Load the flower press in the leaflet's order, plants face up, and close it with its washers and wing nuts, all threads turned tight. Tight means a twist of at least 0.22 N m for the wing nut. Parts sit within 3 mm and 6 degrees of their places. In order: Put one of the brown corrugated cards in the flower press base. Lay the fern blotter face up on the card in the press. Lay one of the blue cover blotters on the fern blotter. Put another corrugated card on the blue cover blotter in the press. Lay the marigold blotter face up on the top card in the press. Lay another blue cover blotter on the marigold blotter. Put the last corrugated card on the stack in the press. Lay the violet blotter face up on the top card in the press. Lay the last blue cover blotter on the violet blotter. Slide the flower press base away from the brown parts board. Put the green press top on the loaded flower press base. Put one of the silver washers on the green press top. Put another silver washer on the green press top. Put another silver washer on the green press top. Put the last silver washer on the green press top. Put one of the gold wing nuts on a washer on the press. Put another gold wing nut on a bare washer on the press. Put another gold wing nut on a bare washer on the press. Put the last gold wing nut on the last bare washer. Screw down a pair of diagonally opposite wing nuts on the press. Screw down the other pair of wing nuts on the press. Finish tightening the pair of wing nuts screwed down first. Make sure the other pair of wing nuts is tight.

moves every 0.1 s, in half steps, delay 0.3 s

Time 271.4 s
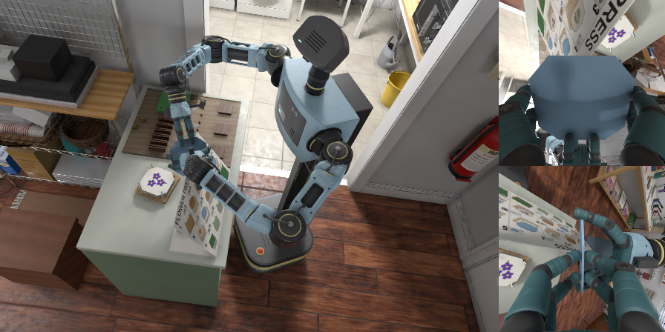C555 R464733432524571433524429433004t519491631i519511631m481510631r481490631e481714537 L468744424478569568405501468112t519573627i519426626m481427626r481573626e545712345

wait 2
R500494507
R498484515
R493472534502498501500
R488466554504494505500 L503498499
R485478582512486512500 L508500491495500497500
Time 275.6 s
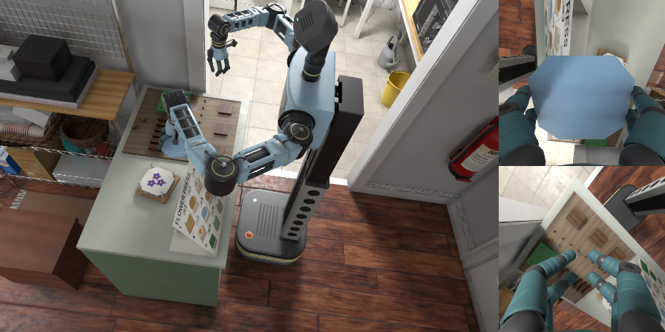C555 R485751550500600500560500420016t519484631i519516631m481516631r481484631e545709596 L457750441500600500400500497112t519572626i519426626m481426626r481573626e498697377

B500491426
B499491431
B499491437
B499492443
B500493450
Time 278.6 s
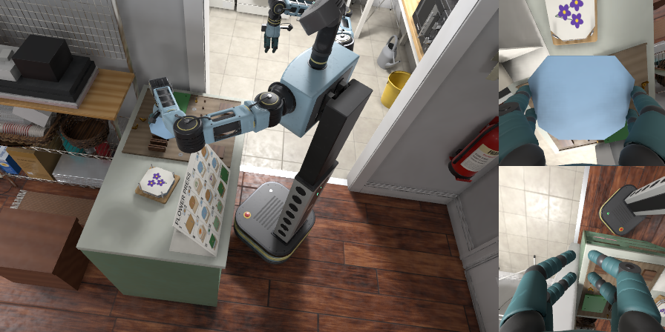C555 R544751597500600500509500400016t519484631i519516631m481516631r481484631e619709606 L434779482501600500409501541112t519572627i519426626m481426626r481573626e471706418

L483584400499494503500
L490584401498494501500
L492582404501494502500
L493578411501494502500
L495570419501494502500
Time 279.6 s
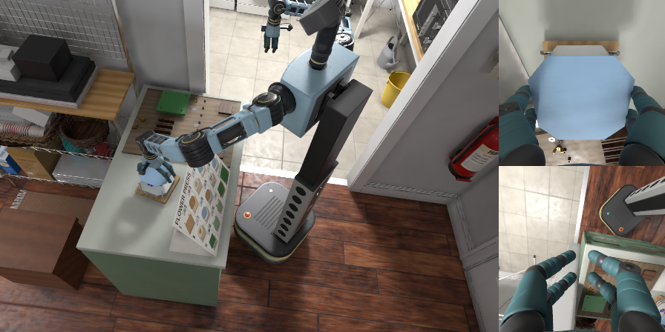C555 R544751597500600500509500400016t519484631i519516631m481516631r481484631e619709606 L425811445500600501406500533112t519572627i519426626m481426626r481573626e477712409

L504500498
hold
hold
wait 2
L503498501
L504496503
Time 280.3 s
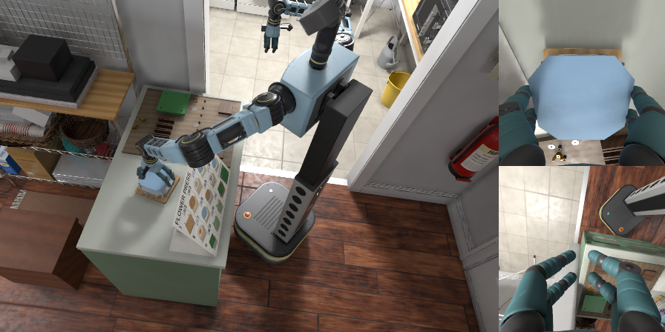C555 R544751597500600500509500400016t519484631i519516631m481516631r481484631e619709606 L425813443500600500406500533112t519572627i519426626m481426626r481573626e477713409

hold
hold
L503498501
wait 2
L502502499
L502506499e495498507
L502512499498502501500e490498515
L500514500i500504502r500496502e491502514
L499514498
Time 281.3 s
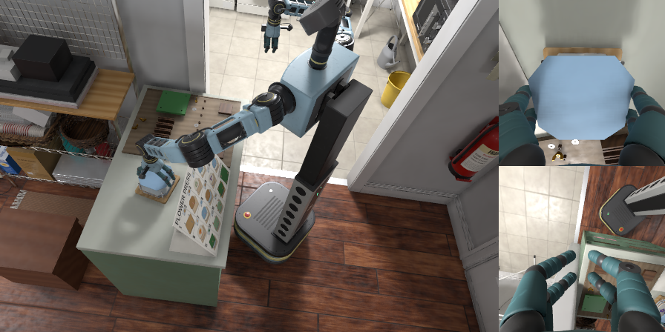C555 R544751597500600500509500400016t519484631i519516631m481516631r481484631e619709606 L425813443500600500406500533112t519572627i519426626m481426626r481573626e477713409

L502512499
L502516499
L502520499
L502528499
L502534499t500498502i500504502m500504502r500497502
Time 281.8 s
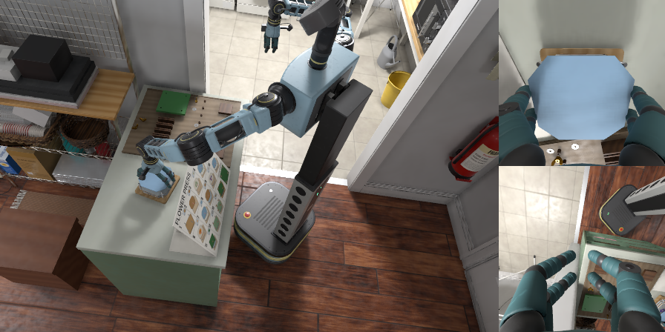C555 R544751597500600500509500400016t519484631i519516631m481516631r481484631e619710606 L425815443500600499406500534112t519572627i519426626m481426626r481573626e476713411

L503530501t500499501i500501501m500501501r500499501
L502522499t500501499i500499499m500499499r500501499
L504512498t500502498i500498498m500498498r500502498
hold
Lt500502498r500501499
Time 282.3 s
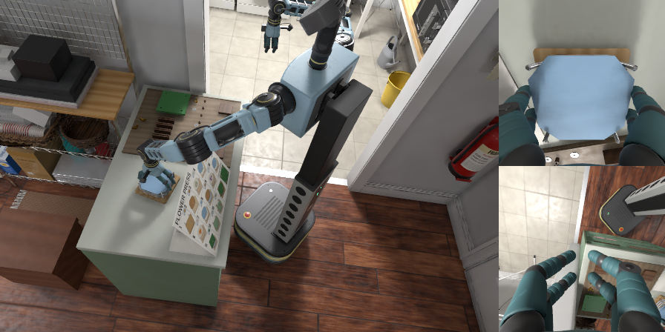C555 R544751597500600500509500400016t519484631i519516631m481516631r481484631e619710606 L425821443500600499406500534112t519573627i519426626m481426626r481573626e475716414

L503496501t500503498i500498499m500498499r500503499
L503480501t500504498i500497499m500497499r500503499
L503458501r500503499
L502432499t500502499r500502499
L503416501500502500500
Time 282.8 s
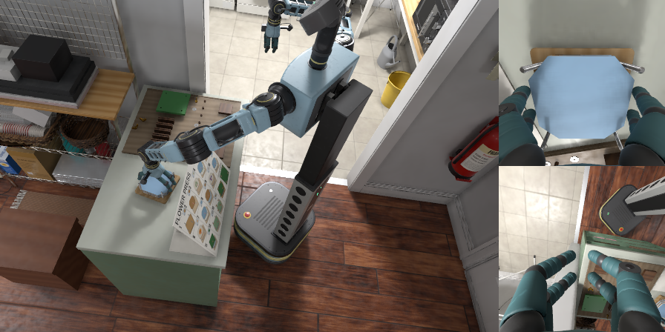C555 R544751597500600500509500400016t519484631i519516631m481516631r481484631e619710606 L425823443500600499406500534112t519575625i519424624m481424624r481575624e474716414

L503420501t500501500
L503436501
L502460499r500501500
hold
hold
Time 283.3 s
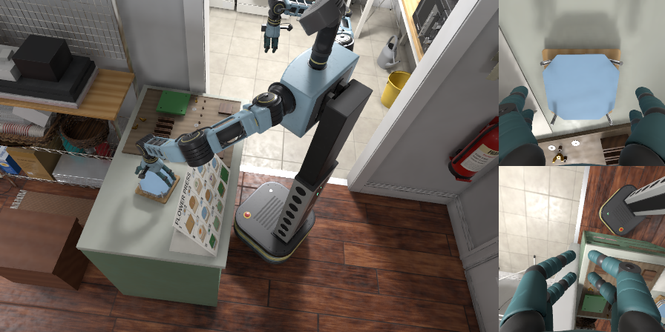C555 R544751597501600500509500400016t519484631i519516631m481516631r481484631e619710606 L425811443499600499406500534112t519579623i519421623m481421623r481579623e477711408

hold
hold
L507498510t500493505i500506504m500506504r500492505
L511500526t500487508i500512507m500512507r500486508
L520502550500498500500t500486507i500512507m500512507r500486507
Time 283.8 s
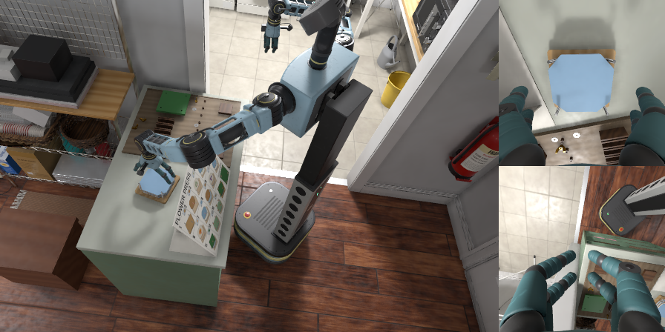C555 R544751597501600500509500400016t519484631i519516631m481516631r481484631e619710606 L425806443500600499406500534112t519580623i519421623m481421623r481580623e478710406

L528502574t500486504i500511505m500511505r500487504
L535502595t500488501i500510503m500510503r500489502
L540502605503498501500t500487500i500511501m500511501r500486501
L538504600t500488500i500514501m500513501r500487501
L533504582t500495500i500512500m500512500r500490500
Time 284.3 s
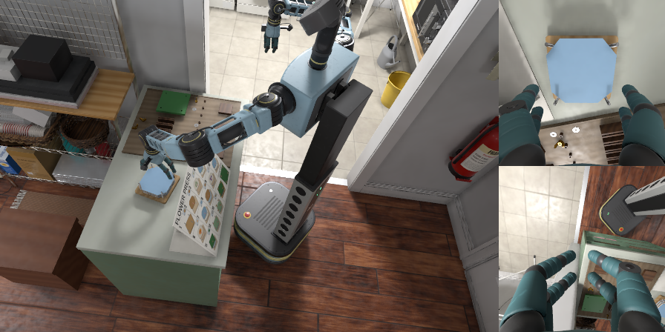C555 R544751597501600500509500400016t519484631i519516631m481516631r481484631e619710606 L428807451500600499406500534112t519562631i519434630m481434630r481564631e477711408

L523502556t500496500i500505500m500505500r500496500
L514506531i500504500m500504500r500497500
L508520514e489504522
L505536504t500495501i500509501m500508501r500492501
L503554501t500498500i500502500m500502500r500499500
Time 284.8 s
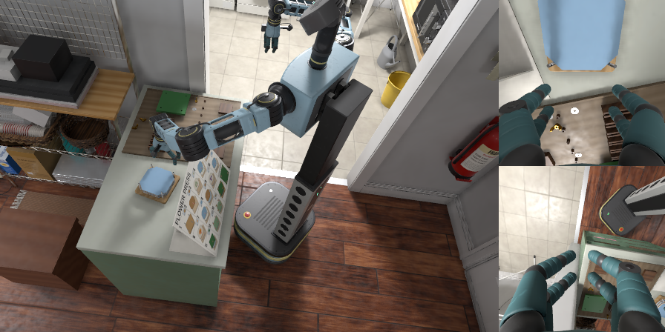C555 R544751597500600500509500400016t519484631i519516631m481516631r481484631e619710606 L434808468499600500406499533085t519550631i519449631m481448631r481550631e473713415

L502568499500500500500t500495500i500507500m500507500r500494500
L502576499t500502499i500498499m500499499r500503499
L504578498
L504568498
L504554498
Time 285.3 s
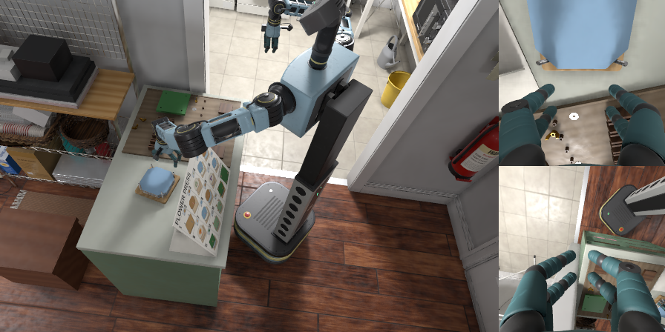C555 R544751597500600500509500400016t519484631i519516631m481516631r481484631e619709606 L434817469500600500406500533074t519545631i519455631m481454632r481545632e471715419

L502532495
L499516489
L493506479
L490500469
L488498461
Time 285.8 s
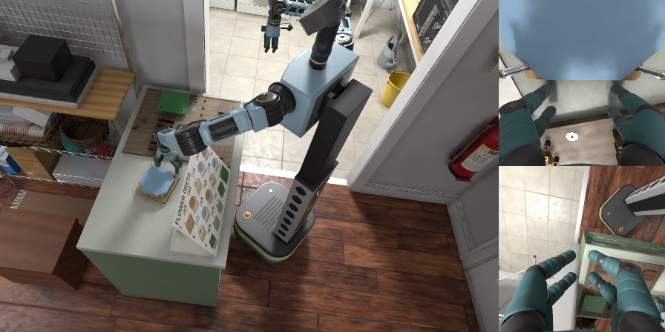C555 R544751597500600500509500400016t519484631i519516631m481516631r481484631e619709606 L434828469500600500406500533079t519548631i519452631m481452631r481548631e471721425

L488498456
L487500455
L487500455t500501501
L487498455i500500501
L486498457
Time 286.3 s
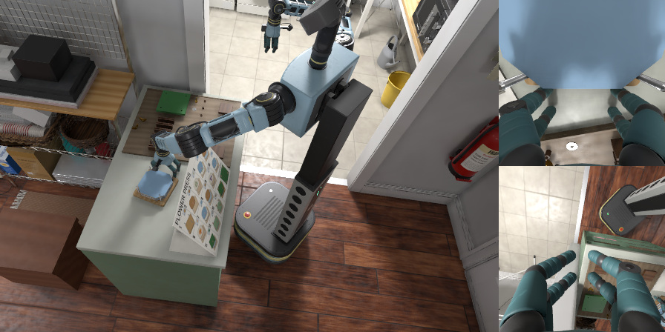C555 R544751597500600500509500400016t519484631i519516631m481516631r481484631e619709606 L432829463500600500406500533080t518548631i519452631m481452631r481548631e471721423

L485498456
L485500456
L487500455
L487500455
L487498455
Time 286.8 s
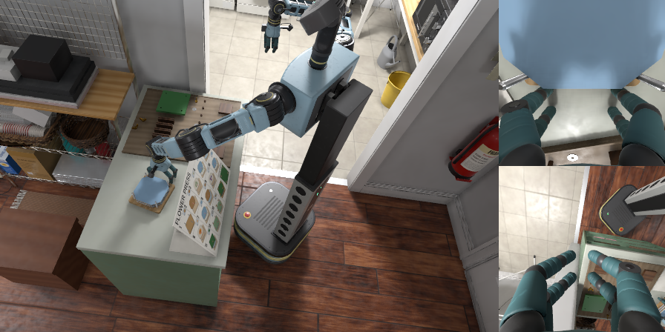C555 R544751597500600500509500400016t519484631i519516631m481516631r481484631e619709606 L429829454500600500406500533080t518548632i519452632m481452631r481548631e472721420

L487498455i500500499
L487500455m500501500r500498500
L488500456t500497500i500506500m500507501r500492501
L486498457t500495500i500508501m500510501r500490501
L486498457t500494500m500508501
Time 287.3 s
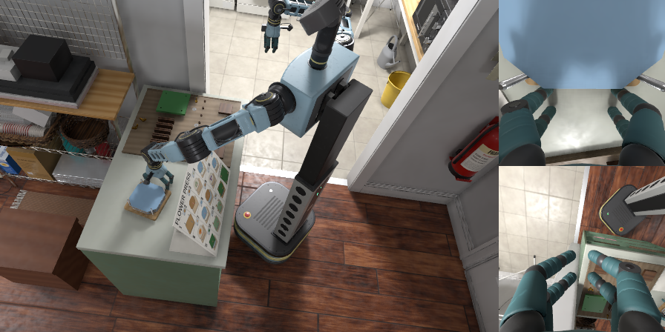C555 R544751597500600500509500400016t519484631i519516631m481516631r481484631e619710606 L426829446500600500406500533080t518549632i519452631m481452631r481548631e474720417

L486498457t500497500i500504500m500502500r500498500
L488498456i500500499m500498500r500503500
L488498456t500501500i500498500m500496500r500504500
L487498459t501502500i500497500m500496500r500504500
L490498469i500497500m500496500r500504500
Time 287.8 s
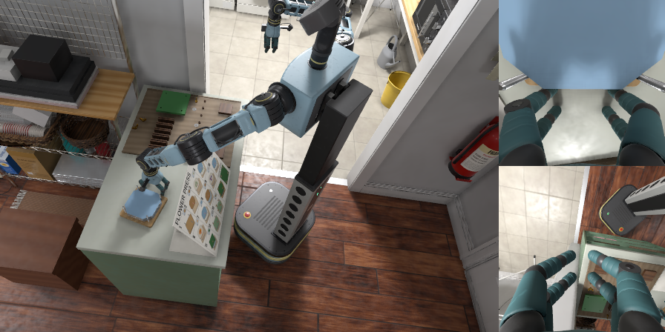C555 R544751597500600500509500400016t519484631i519516631m481516631r481484631e619709606 L423829438500600500406500533069t518544632i519458632m481460632r481540632e474721416

L494498480t500502500i500497500
L501488497
L505474509t500502500m500498500
L507442512r500501499
L506412508t500502499i500497499m500497499r500503499
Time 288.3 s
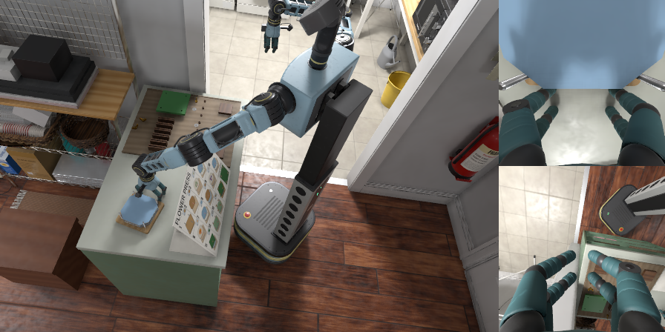C555 R544751597500600500509500400016t519484631i519516631m481516631r481484631e619709606 L421829432500600500406500533073t518545632i519456632m481455632r481545632e475721415

L505394504
L503404501
L503436501i500499500
hold
hold
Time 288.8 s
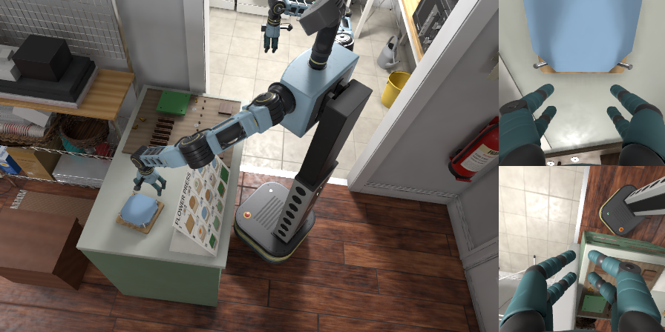C555 R544751597501600500509500400016t519484631i519516631m481516631r481484631e619710606 L421815433499600500406499533079t518548631i519453631m481452631r481547631e477715409

hold
hold
L509490513t500496500i500503500m500503500r500497500
L516480530500502500500t500494500i500505500m500505500r500495500
L528460562500504500500t500494500i500505500m500506500r500495500
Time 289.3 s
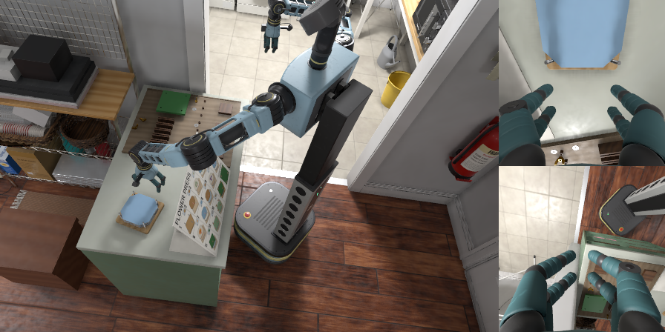C555 R544751597501600500509500400016t519484631i519516631m481516631r481484631e619710606 L421810433500600500406500533080t518548631i519452631m481452631r481548631e479711406

L542442591500506500500t500494500i500505500m500506500r500495500
L552426619500506500500t500494500i500505500m500505500r500495500
L560416634500508500500t500494500i500505500m500505500r500495500
L563412643500508500500t500495500i500505500m500505500r500495500
L565410647500508500500t500495500i500505500m500505500r500495500
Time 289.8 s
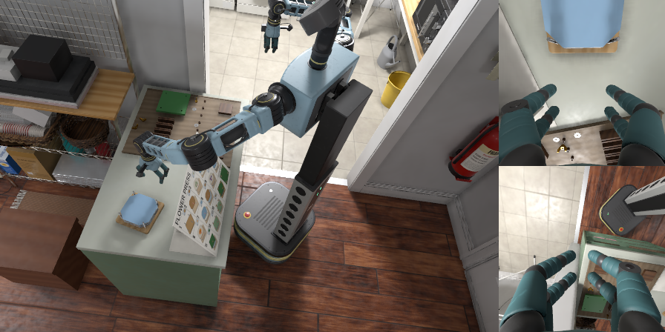C555 R544751597501600500509500400016t519484631i519516631m481516631r481484631e619710606 L425805441500600500406500535069t518541631i519457631m481457631r481543631e480710405

L566408649502508499500t500495500i500505500m500505500r500495500
L567408648501510497500t500495500i500505500m500505500r500495500
L567408648501510497500t500495500i500505500m500505500r500495500e456498571
L567408648499510498500t500496500i500505500m500505500r500495500e453496586
L566408644500508500500t500496500i500505500m500505500r500495500e453488595
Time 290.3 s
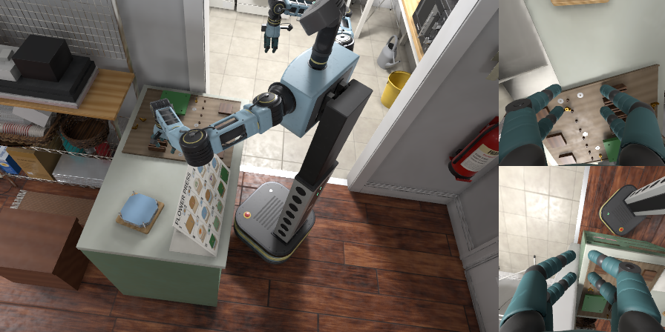C555 R544751597501600500509500400016t519484631i519516631m481516631r481484631e619710606 L438787471499600500408499540052t518532631i519464631m481465631r481536631e477709408

L567406639500508500500t500496500i500505500m500505500r500495500
L567406625500508500500t500496500i500505500m500505500r500495500
L568404611501508497500t500496500i500505500m500505500r500495500
L566406594501508497500t500496500i500505500m500505500r500495500
L563414580t500496500i500505500m500505500r500495500
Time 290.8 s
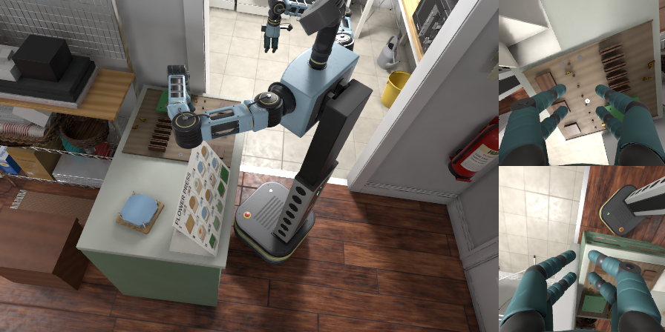C555 R544751597501600500509500400016t519484631i519516631m481516631r481484631e619710606 L450769500499600500411499545039t518526631i519471631m481472631r481529631e469708423

L550430560500506500500t500496500i500505500m500505500r500495500
L536450542t500496500i500505500m500505500r500495500
L521470523t500496500i500505500m500505500r500495500
Lt500496500i500505500m500505500r500495500
Lt500496500i500505500m500505500r500495500
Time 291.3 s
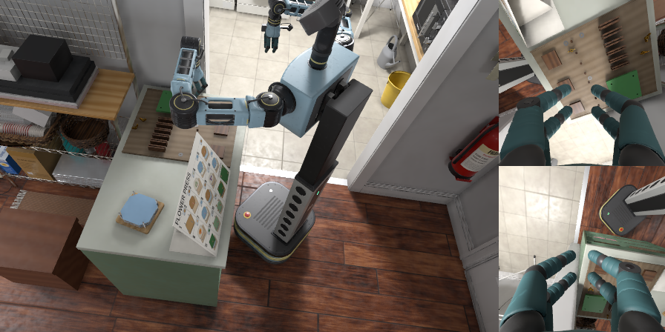C555 R545751597500600500509500400016t519484631i519516631m481516631r481484631e619710606 L462752517500600500413500549026t518520631i519478631m481479631r481522631e465703440

Lt500496500i500505500m500505500r500495500
Lt500496500i500505500m500505500r500495500
L502500499t500496500i500505500m500505500r500495500
Lt500496500i500505500m500505500r500495500
Lt500496500i500505500m500505500r500495500
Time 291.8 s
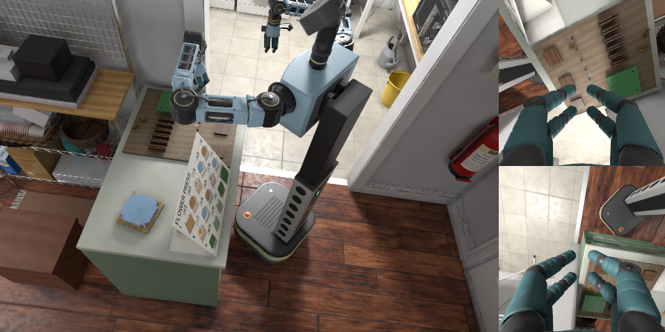C555 R544751597500600500509500400016t519484631i519516631m481516631r481484631e619710606 L463749519500600499413500550014t518514631i519484631m481485631r481515631e464702443

Lt500496500i500505500m500505500r500495500
Lt500496500i500505500m500505500r500495500 B500500501
Lt500499500i500501500m500501500r500499500 B502498510
Lt500497498i500506497m500506497r500494497 B506495522
Lt500495498i500509496m500509496r500491496 B508494528
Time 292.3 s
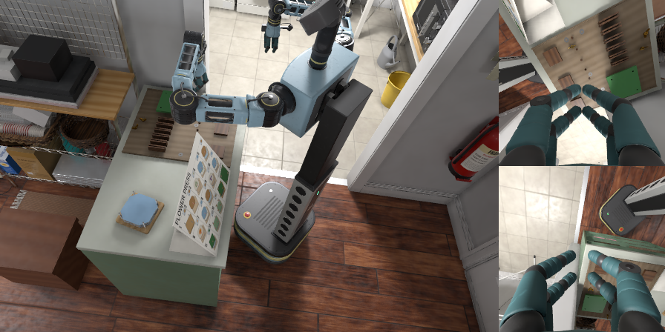C555 R544751597500600500509500400016t519484631i519516631m481516631r481484631e619710606 L463749519500600500413500550000t518507631i519492631m481493631r481508631e464702443

Lr500491496 B506495522
Lt500497499i500505498m500505498r500495498
B500500502
Lt500498499i500504498m500504498 B500500502
Lr500496498 B501499504
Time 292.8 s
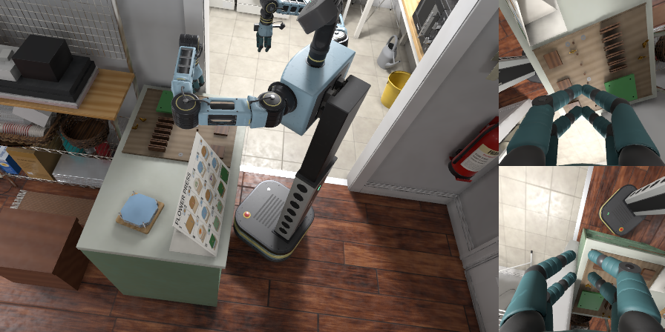C555 R535752598501600500516500401016t519484631i519516631m481516631r481484631e610710611 L460750515500600499410500543000t518506631i519494631m481494631r481506631e467702439

B501499506
B502498507
B502498509
B503498510
B503498511
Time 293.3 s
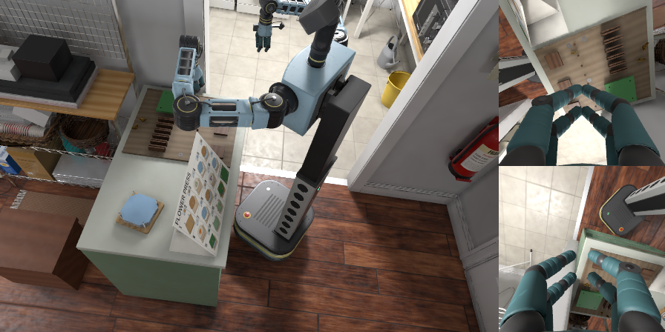C555 R534751597500600500517500401016t519484631i519516631m481516631r481484631e608710612 L460749513500600500409500542000t518506631i519494631m481494631r481507631e467702437

Lt500498499i500504498m500504498 B503497512
B503497514
B504497515
Lr500496498 B504497515
B504496516
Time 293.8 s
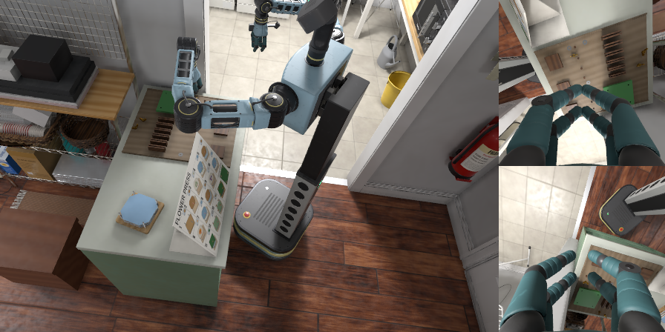C555 R530751597500600500521500402016t519484631i519516631m481516631r481484631e603710615 L459749510500600500408500539000t518506631i519494631m481494631r481507631e469702435

B504496517
Lm500503498 B504496517
Li500503498 B504496517
Lt500499499 B505496518
Lr500497499 B505497518
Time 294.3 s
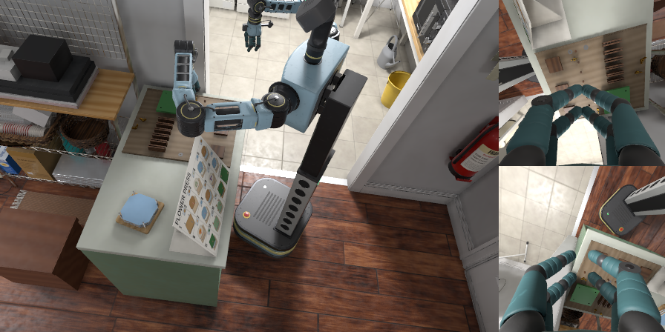C555 R522751596500600500527500404016t519484631i519516631m481516631r481484631e594710618 L456750505500600500406500533000t518507630i519494630m481494630r481507631e471702431

B504497517
B504496517
Li500503499 B504496517
Lt500498500 B504496517
B504496516
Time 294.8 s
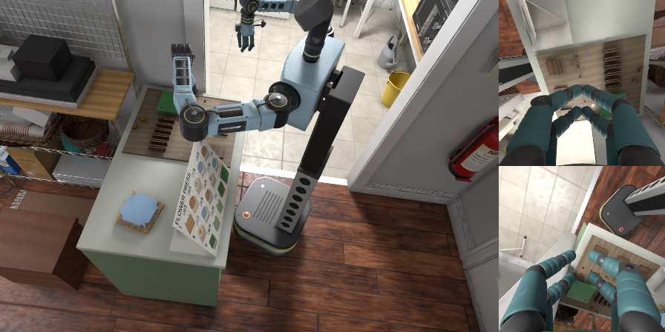C555 R513751595500600500533500406016t519484631i519516631m481516631r481484631e585710622 L454750500500600499404500527000t518507630i519494630m481493630r481507631e474702426

B504497516
Li500504499 B504497515
B504497513
B503497512
B503498511
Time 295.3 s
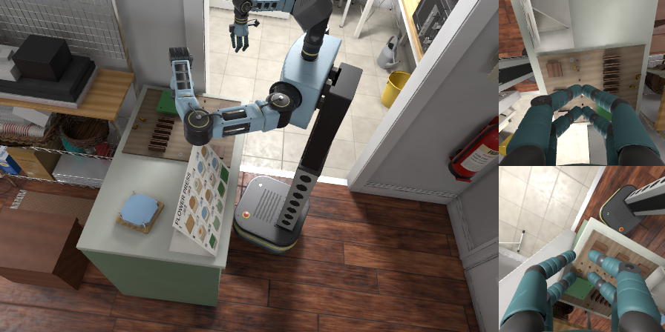C555 R506751594500600500539500408016t519484631i519516631m481516631r481484631e576710624 L453749494500600499402500520000t518507631i519493630m481493630r481507631e477702422

B503498510
B502498509
B501498508
B501499506
B501499504
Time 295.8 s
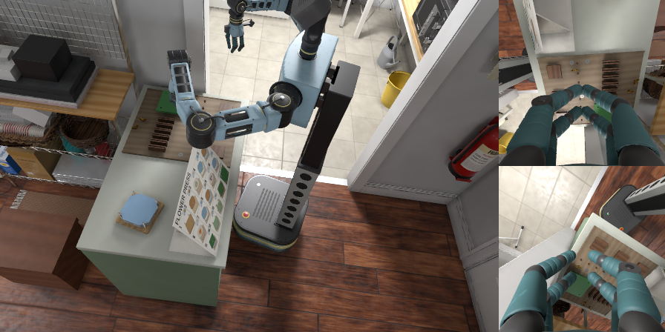C555 R502751592500600500543500410016t519484631i519516631m481516631r481484631e569710626 L453749491500600499401500517000t518507631i519494631m481493630r481507631e480702420

Lm500504499 B501499503
hold
hold
hold
Lr500496498
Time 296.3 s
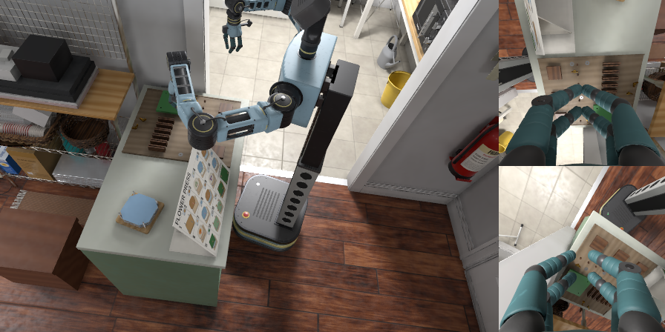C555 R499751591500600500545500411016t519484631i519516631m481516631r481484631e566710627 L452749489500600500401500514000t518507631i519494631m481493630r481507631e481702419

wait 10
Lm500503498
Lr500497498
hold
Lm500503499r500497499
hold
hold
hold
Lt500498499 B500498503
B502493515
B504486529
B505483535
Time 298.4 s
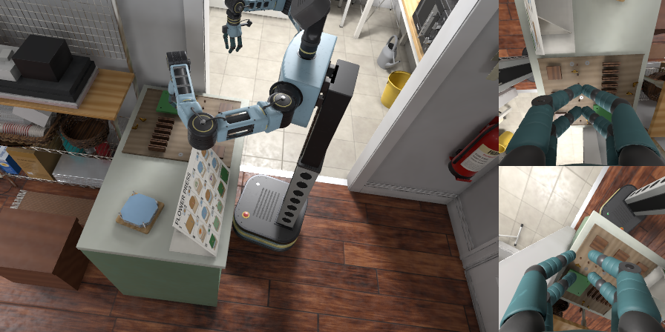C555 R499751591500600500545500411016t519484631i519516631m481516631r481484631e566710627 L452750489500600499401500514000t518507631i519494631m481493630r481507630e481702419

B504487527
hold
hold
B499503494
B498507485
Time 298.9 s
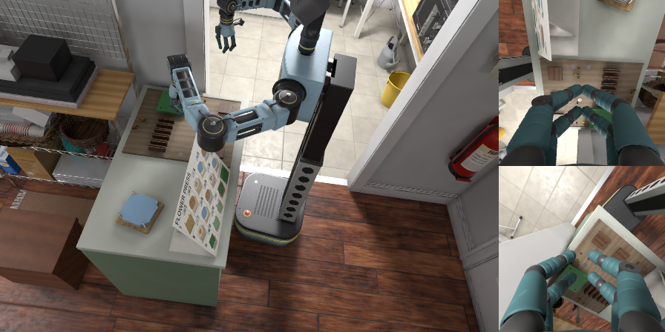C555 R491751591500600500553500415016t519484631i519516631m481516631r481484631e554710631 L454750485500600499400500506000t518507630i519494631m481493630r481507630e489702417

B498508484
Lm500504498
hold
hold
Lm500504499
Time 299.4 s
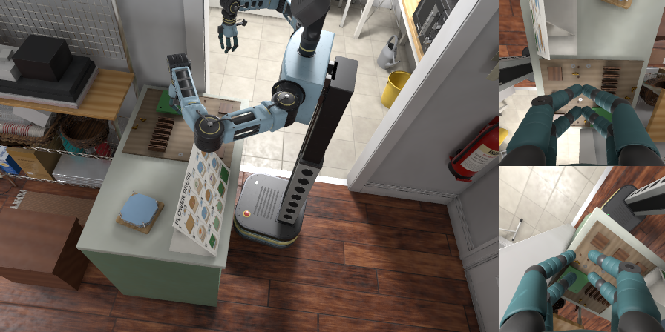C555 R494751590500600500550500413016t519484631i519516631m481516631r481484631e558710630 L453749486500600500400500509000t518507630i519494631m481493630r481507630e486702417

hold
hold
hold
hold
hold
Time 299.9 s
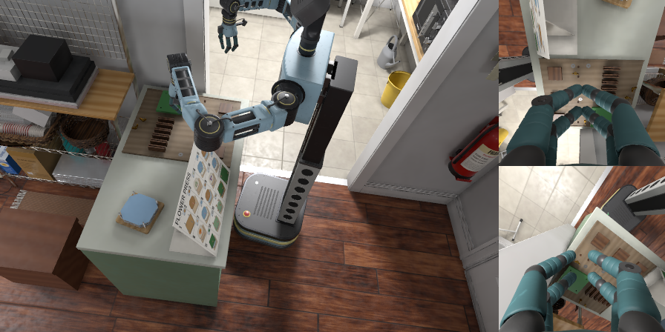C555 R494751591500600500550500413016t519484631i519516631m481516631r481484631e558710630 L453749486500600499400500509000t518507630i519494631m481494630r481507630e486702417

hold
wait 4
R493508488502492502500t500493500i500507500m500507500r500493500 L497500514502518504500
R481520477504480506500t500481500i500519500m500519500r500481500 L488502535506538508500m500503498
R457544452507458510500t500479500i500521500m500520500r500479500 L477512559511570513500
R434564432511438515500m500515500 L466524578511596521500
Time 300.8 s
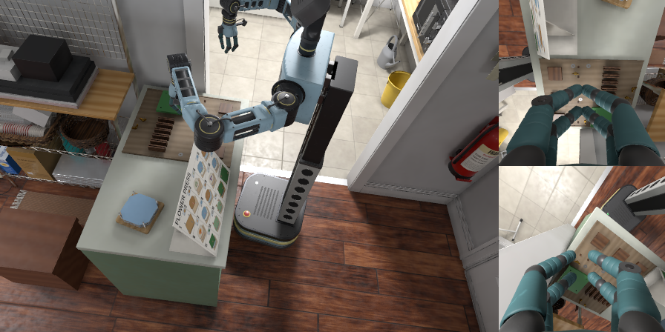C555 R494751591500600500550500413016t519484631i519516631m481516631r481484631e558710630 L453749486500600499400500509000t518507630i519494631m481494631r481507631e486702417

R415584411513418521500 L461542586510612530500
R404594399515408523500 L457558589508620536500
R398596400517402525500 L459570586506622540500
R395592412519402525500 L459574584506624542500
R391584444523406525500 L459576584506624544500
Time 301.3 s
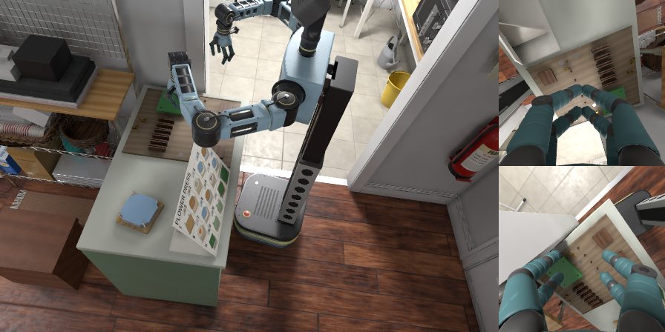C555 R487758584495600504568506427057t519463631i519536631m481536631r481464631e549714626 L449752496494600506411492545000t518507630i519494631m481494630r481507631e483704423

R385572478525412523500 L457576583504624544500e492534539
R380560511529416520500 L455578583501622548500e492532544
R376552535533420520500 L455578585497618554500
R375548549535422520500 L457578585491614563500
R373546555535424520500 L457578585488612569500
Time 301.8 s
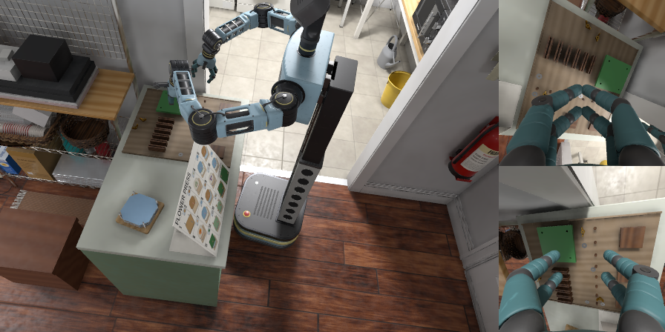C555 R463778568476597508596525490060t519462631i519538631m481538631r481462631e534721614 L439767515479595523486474595000t518507630i519494631m481494630r481507631e481711432

R375544557535424520500 L459578582486610571500
R377544557535426520500 L459576582486608573500
R389538552533432518500 L458574578486604571500
R407532547529442516500 L462568572488596567500
R436520534521460513500 L469554556489576555500
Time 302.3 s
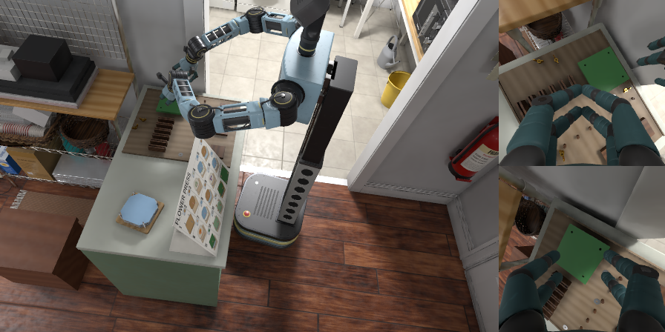C555 R437788576461591511584530546060t519462631i519538631m481538631r481462631e526722605 L429783532468587538565491575000t518507630i519494631m481494630r481507631e480718443

R461512520515476509500 L478536541492554540500
R483504511506488508500 L487520523497530526500
hold
L500502502500506506500m500504499
Lr500496498
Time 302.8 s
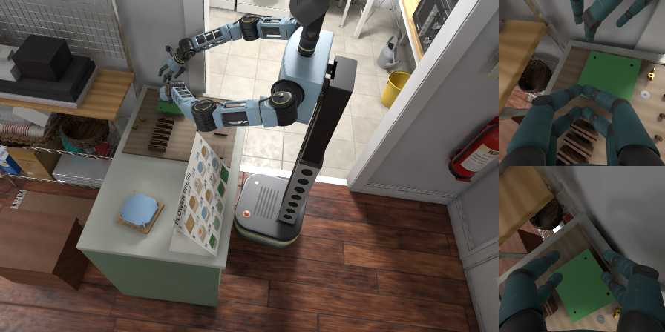C555 R420795584450586510560526576060t519462631i519538631m481538631r481462631e520725594 L422795545463577552593525528000t518507630i519494631m481494630r481507631e481725456

hold
hold
hold
hold
hold
